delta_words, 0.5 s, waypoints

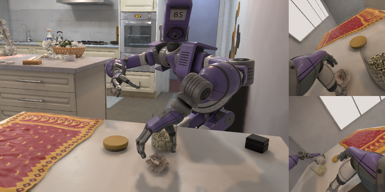R -71 260 1133, 68 36 -64, -69 0 -73, 96, tips 15 -10 124, 21 103 125, 4 104 125, -13 104 121. L 47 349 693, 0 100 0, 98 0 18, 80, tips 15 1 125, 21 -95 126, 4 -94 125, -13 -95 121. Camera 405, 0 25 97, 100 -2 0

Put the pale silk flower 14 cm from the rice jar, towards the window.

R right 0 tipright 1t500500500i500500500m500500500r500500500 L up 60 tipaway 0t499500500i500500500m500500500r500500500
